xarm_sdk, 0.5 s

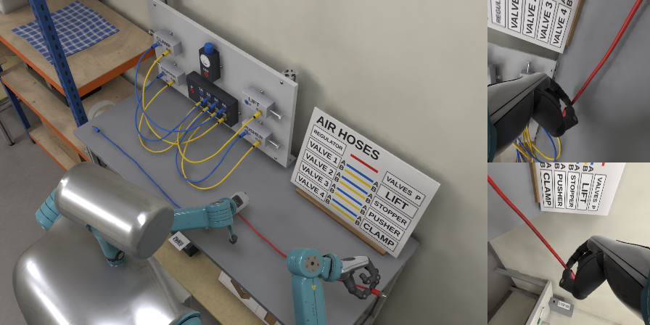R 508 -390 212, 6 -80 -60, 100 3 6, 0, tips 17 36 106, 19 53 108, 7 46 62. L 522 135 29, 7 47 -88, -100 3 -7, 0, tips 17 -37 106, 19 -54 108, 7 -44 65. Base. Camera -85 -519 1337, 45 45 -77, 70 -71 0
right.set_servo_cartesian([508.2, -390.1, 211.6, 174.5, 53.1, 87.4])
right.set_gripper_position(0)
right.move_thumb(17.4, 36.0, 106.4)
right.move_index(19.0, 53.3, 108.3)
right.move_middle(6.7, 45.6, 62.3)
left.set_servo_cartesian([521.6, 134.5, 28.7, -175.6, 28.1, -89.4])
left.set_gripper_position(0)
left.move_thumb(17.0, -36.6, 105.9)
left.move_index(18.9, -53.5, 107.9)
left.move_middle(6.5, -43.9, 64.6)
base.move(0.0, 0.0, 0.0)

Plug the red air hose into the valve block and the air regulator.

right.set_servo_cartesian([508.1, -390.1, 211.6, 174.5, 53.1, 87.4])
right.move_thumb(18.3, 41.2, 104.1)
right.move_index(19.8, 48.5, 106.0)
right.move_middle(6.7, 45.6, 62.2)
left.set_servo_cartesian([521.9, 134.5, 31.5, -175.7, 28.1, -89.3])
left.move_thumb(18.0, -41.6, 103.9)
left.move_index(19.7, -49.4, 106.1)
left.move_middle(6.6, -44.9, 62.8)
base.move(0.1, 0.2, 0.0)
